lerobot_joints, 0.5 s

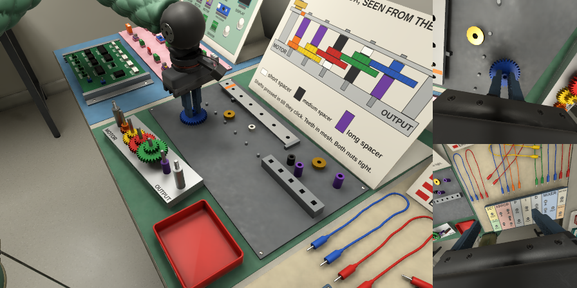R joints 135 67 -109 103 -68 108 -144, 659 -479 282, 0 0 -100, 0 -100 0, 110. L joints 107 43 -102 119 101 -84 -6, 656 115 24, 0 0 -100, -99 -17 0, 15. Torso joints 483. Camera 421 -437 485, 34 63 -70, 86 -51 -4
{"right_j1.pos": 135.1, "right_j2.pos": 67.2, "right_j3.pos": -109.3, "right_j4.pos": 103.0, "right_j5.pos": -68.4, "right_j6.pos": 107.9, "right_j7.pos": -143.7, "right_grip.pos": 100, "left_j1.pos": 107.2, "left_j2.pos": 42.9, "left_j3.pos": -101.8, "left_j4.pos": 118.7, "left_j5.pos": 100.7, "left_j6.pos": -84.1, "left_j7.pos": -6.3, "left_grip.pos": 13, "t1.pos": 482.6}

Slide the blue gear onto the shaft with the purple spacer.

{"right_j1.pos": 135.1, "right_j2.pos": 67.2, "right_j3.pos": -109.2, "right_j4.pos": 102.9, "right_j5.pos": -68.4, "right_j6.pos": 108.0, "right_j7.pos": -143.8, "right_grip.pos": 100, "left_j1.pos": 110.6, "left_j2.pos": 40.5, "left_j3.pos": -99.2, "left_j4.pos": 120.4, "left_j5.pos": 105.2, "left_j6.pos": -86.0, "left_j7.pos": -2.1, "left_grip.pos": 0, "t1.pos": 482.0}
